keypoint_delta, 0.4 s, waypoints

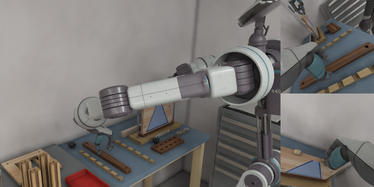R 164 644 1783, -14 98 12, -53 -18 83, 0, tips 21 45 153, 29 65 150, 9 55 91. L -177 841 1430, -1 100 1, -71 0 -71, 48, tips 21 -24 154, 30 -92 155, 6 -93 154. Base. Camera 894, 1 33 94, 100 -3 0

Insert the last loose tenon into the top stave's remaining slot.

R500493500504501497499500504t501499499i500501501m500500500 L499499500504500504497500498t500500500i500500500 B500500500
